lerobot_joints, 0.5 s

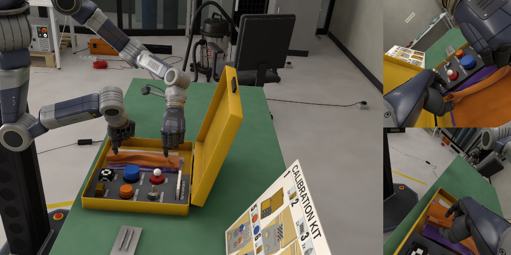R joints 45 1 -48 109 35 -106 -78, 323 -103 88, 0 -8 -100, -4 100 -8, 16, tips 15 25 124, 16 69 125, 6 44 74, -10 41 66, -22 39 60. L joints 9 49 -67 63 74 -59 -51, 487 -92 89, 0 -7 -100, -4 100 -7, 17, tips 15 -24 124, 15 -69 125, 6 -43 74, -10 -41 66, -21 -39 59. Torso joints 664. Base. Camera 629 -1108 771, -6 86 -50, 99 10 6
{"right_j1.pos": 45.2, "right_j2.pos": 1.2, "right_j3.pos": -48.3, "right_j4.pos": 108.7, "right_j5.pos": 35.0, "right_j6.pos": -105.8, "right_j7.pos": -78.4, "right_grip.pos": 17, "right_thumb_x.pos": 15.0, "right_thumb_y.pos": 25.1, "right_thumb_z.pos": 124.3, "right_index_x.pos": 15.5, "right_index_y.pos": 68.5, "right_index_z.pos": 125.3, "right_middle_x.pos": 6.2, "right_middle_y.pos": 44.1, "right_middle_z.pos": 73.9, "right_ring_x.pos": -9.7, "right_ring_y.pos": 40.7, "right_ring_z.pos": 66.0, "right_little_x.pos": -21.5, "right_little_y.pos": 39.3, "right_little_z.pos": 59.9, "left_j1.pos": 9.0, "left_j2.pos": 49.2, "left_j3.pos": -66.8, "left_j4.pos": 63.1, "left_j5.pos": 74.5, "left_j6.pos": -59.1, "left_j7.pos": -50.6, "left_grip.pos": 18, "left_thumb_x.pos": 15.1, "left_thumb_y.pos": -24.4, "left_thumb_z.pos": 124.2, "left_index_x.pos": 15.3, "left_index_y.pos": -69.5, "left_index_z.pos": 125.1, "left_middle_x.pos": 6.3, "left_middle_y.pos": -43.2, "left_middle_z.pos": 74.4, "left_ring_x.pos": -9.6, "left_ring_y.pos": -40.6, "left_ring_z.pos": 65.9, "left_little_x.pos": -21.3, "left_little_y.pos": -39.0, "left_little_z.pos": 59.4, "t1.pos": 664.4, "forward.pos": 0.0, "left.pos": 0.0, "turn_left.pos": 0.0}

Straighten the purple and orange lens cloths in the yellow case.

{"right_j1.pos": 43.9, "right_j2.pos": -1.1, "right_j3.pos": -48.6, "right_j4.pos": 103.6, "right_j5.pos": 34.0, "right_j6.pos": -99.3, "right_j7.pos": -80.9, "right_grip.pos": 18, "right_thumb_x.pos": 15.1, "right_thumb_y.pos": 25.3, "right_thumb_z.pos": 124.3, "right_index_x.pos": 15.4, "right_index_y.pos": 69.0, "right_index_z.pos": 125.2, "right_middle_x.pos": 6.1, "right_middle_y.pos": 44.1, "right_middle_z.pos": 74.0, "right_ring_x.pos": -9.7, "right_ring_y.pos": 40.6, "right_ring_z.pos": 66.1, "right_little_x.pos": -21.4, "right_little_y.pos": 38.9, "right_little_z.pos": 59.3, "left_j1.pos": 11.7, "left_j2.pos": 45.8, "left_j3.pos": -68.8, "left_j4.pos": 63.0, "left_j5.pos": 73.7, "left_j6.pos": -57.1, "left_j7.pos": -53.8, "left_grip.pos": 20, "left_thumb_x.pos": 15.2, "left_thumb_y.pos": -23.0, "left_thumb_z.pos": 124.2, "left_index_x.pos": 14.7, "left_index_y.pos": -70.9, "left_index_z.pos": 125.1, "left_middle_x.pos": 6.2, "left_middle_y.pos": -43.2, "left_middle_z.pos": 74.4, "left_ring_x.pos": -9.6, "left_ring_y.pos": -40.6, "left_ring_z.pos": 65.9, "left_little_x.pos": -21.1, "left_little_y.pos": -39.0, "left_little_z.pos": 59.4, "t1.pos": 663.9, "forward.pos": 0.2, "left.pos": 0.1, "turn_left.pos": 0.0}
